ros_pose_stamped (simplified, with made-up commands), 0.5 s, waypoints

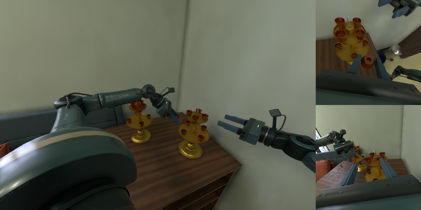R 564 160 343, 3 100 -7, 100 -3 0, 65. L 464 337 303, 47 -57 -68, -76 -64 1, 39. Base. Head 49 27. Camera 90 69 618, 59 67 -46, 75 -66 0
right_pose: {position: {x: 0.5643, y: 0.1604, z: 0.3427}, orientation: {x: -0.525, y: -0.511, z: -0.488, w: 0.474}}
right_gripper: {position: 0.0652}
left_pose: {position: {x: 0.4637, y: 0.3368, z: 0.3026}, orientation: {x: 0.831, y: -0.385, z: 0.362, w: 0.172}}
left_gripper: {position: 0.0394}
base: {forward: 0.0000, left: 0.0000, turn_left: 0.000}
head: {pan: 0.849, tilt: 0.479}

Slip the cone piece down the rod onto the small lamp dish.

right_pose: {position: {x: 0.5644, y: 0.1602, z: 0.3427}, orientation: {x: -0.525, y: -0.511, z: -0.488, w: 0.474}}
left_pose: {position: {x: 0.5758, y: 0.3114, z: 0.3781}, orientation: {x: 0.881, y: -0.256, z: 0.380, w: 0.119}}
left_gripper: {position: 0.0295}
